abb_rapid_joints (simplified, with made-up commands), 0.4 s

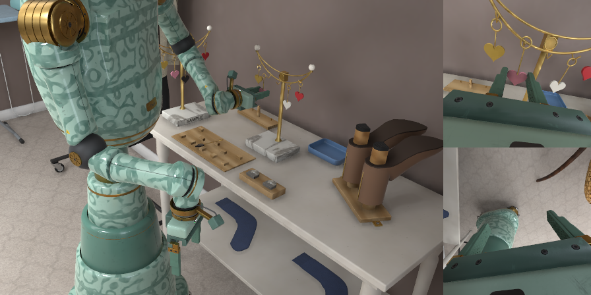R joints 7 -2 11 94 136 122 127, 371 -296 99, 0 0 -100, 0 -100 0, 110. L joints 0 46 -46 101 -8 -125 -23, 349 462 225, 52 85 -5, 85 -52 -1, 36. Torso joints 483. Base. Camera 723 -1097 881, -28 83 -49, 94 33 2
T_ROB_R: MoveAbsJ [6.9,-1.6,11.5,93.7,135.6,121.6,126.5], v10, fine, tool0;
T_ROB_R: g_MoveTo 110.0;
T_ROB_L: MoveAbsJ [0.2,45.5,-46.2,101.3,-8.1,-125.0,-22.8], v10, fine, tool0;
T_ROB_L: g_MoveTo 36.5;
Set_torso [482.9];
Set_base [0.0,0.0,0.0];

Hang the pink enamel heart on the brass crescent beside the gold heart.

T_ROB_L: MoveAbsJ [1.8,46.4,-46.8,98.7,-7.7,-121.7,-23.2], v50, fine, tool0;
T_ROB_L: g_MoveTo 26.5;
Set_base [0.0,0.2,0.0];
